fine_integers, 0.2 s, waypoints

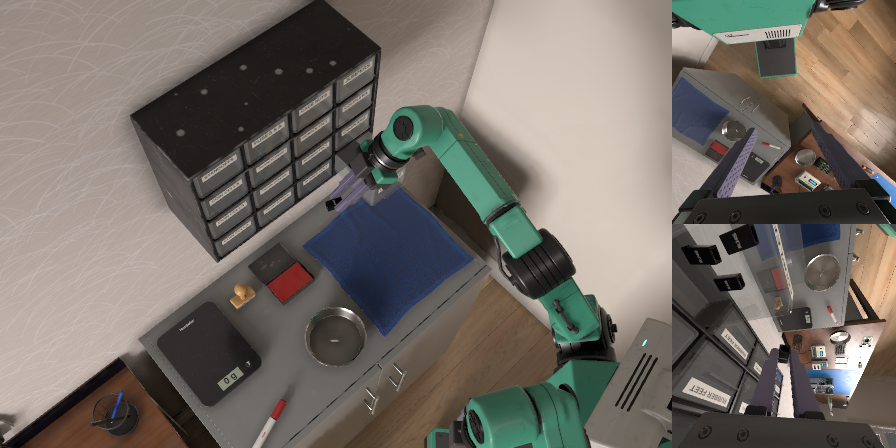R 538 -392 497, 52 16 -84, -41 91 -9, 15. L 324 49 532, 0 0 -100, 0 100 0, 80. Camera 522 219 1551, 2 -47 -88, -100 -6 1
53830,-39179,49696,-5721,25044,499,1525,32440,4898,53180,4,-31400,-14,8000

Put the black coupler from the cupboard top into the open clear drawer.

48209,-45518,52696,-7917,24234,321,48,32351,4896,53104,4,-31412,-16,8000
